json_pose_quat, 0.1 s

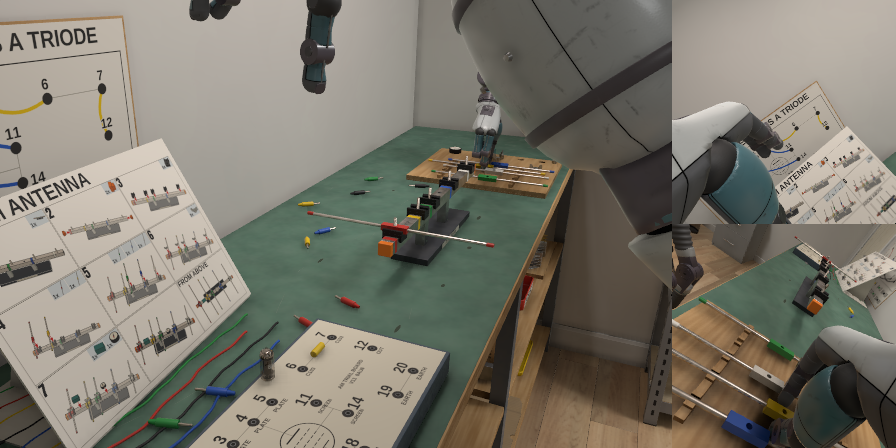R 658 -590 37, 0 6 -100, 0 100 6, 6, tips 21 39 153, 23 77 155, 8 55 93. L 625 548 452, 42 -7 -91, -89 16 -42, 119, tips 21 14 152, 30 -130 154, 6 -130 154. Base. Camera 286 1056 498, 42 -83 -37, -89 -46 0
{"right": {"position": [0.658, -0.590, 0.037], "rotation": [0.001, 0.001, -1.000, -0.028], "gripper": 0.006, "thumb": [0.021, 0.039, 0.153], "index": [0.023, 0.077, 0.155], "middle": [0.008, 0.055, 0.093]}, "left": {"position": [0.625, 0.548, 0.452], "rotation": [0.140, -0.629, 0.747, -0.165], "gripper": 0.119, "thumb": [0.021, 0.014, 0.152], "index": [0.030, -0.130, 0.154], "middle": [0.006, -0.130, 0.154]}, "base": [0.000, 0.000, 0.000]}

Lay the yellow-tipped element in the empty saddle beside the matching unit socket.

{"right": {"position": [0.658, -0.590, 0.036], "gripper": 0.000, "thumb": [0.022, 0.043, 0.153], "index": [0.024, 0.074, 0.155]}, "left": {"thumb": [0.021, 0.013, 0.152]}}
